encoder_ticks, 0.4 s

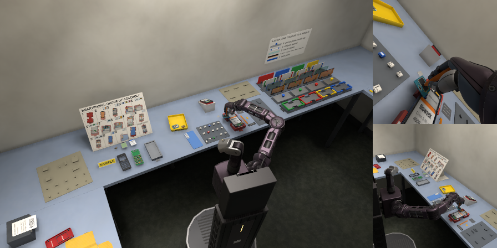R joints 122 49 -119 88 93 -45 22, 611 -213 911, 15 0 -99, 94 32 14, 0, tips 14 35 103, 22 49 107, 5 45 105, -9 36 47, -18 35 43. Torso joints 460. Base. Camera -699 486 2276, 67 -20 -72, -28 -96 1
3438,2603,693,3054,3103,1540,2296,0,14,35,103,22,49,107,5,45,105,-9,36,47,-18,35,43,460,0,0,2048

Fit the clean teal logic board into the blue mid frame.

3335,2636,800,2886,3310,1504,1884,0,14,47,98,19,40,104,5,40,103,-8,36,47,-18,35,43,460,0,0,2048
